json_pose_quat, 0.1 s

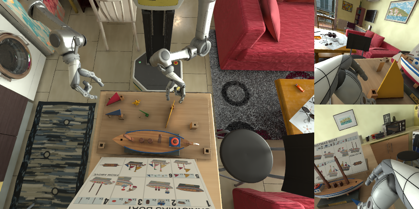R 645 -253 1123, 26 72 -64, 94 -35 0, 28, tips 14 20 134, 16 82 135, 6 47 80, -11 44 71. L 611 99 942, 76 -15 -64, -20 -98 0, 30, tips 13 -18 134, 16 -83 135, 7 -47 80, -11 -43 71. Base. Camera 931 9 1767, -33 0 -94, -2 100 0
{"right": {"position": [0.645, -0.253, 1.123], "rotation": [0.241, -0.744, -0.519, -0.346], "gripper": 0.028, "thumb": [0.014, 0.020, 0.134], "index": [0.016, 0.082, 0.135], "middle": [0.006, 0.047, 0.080], "ring": [-0.011, 0.044, 0.071]}, "left": {"position": [0.611, 0.099, 0.942], "rotation": [0.040, 0.900, -0.090, 0.425], "gripper": 0.030, "thumb": [0.013, -0.018, 0.134], "index": [0.016, -0.083, 0.135], "middle": [0.007, -0.047, 0.080], "ring": [-0.011, -0.043, 0.071]}, "base": [0.000, 0.000, 0.000]}

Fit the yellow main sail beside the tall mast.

{"right": {"thumb": [0.014, 0.019, 0.134], "index": [0.016, 0.081, 0.135]}, "left": {"position": [0.615, 0.100, 0.934], "rotation": [0.044, 0.899, -0.098, 0.424], "gripper": 0.024, "thumb": [0.014, -0.023, 0.134], "index": [0.016, -0.078, 0.135]}}
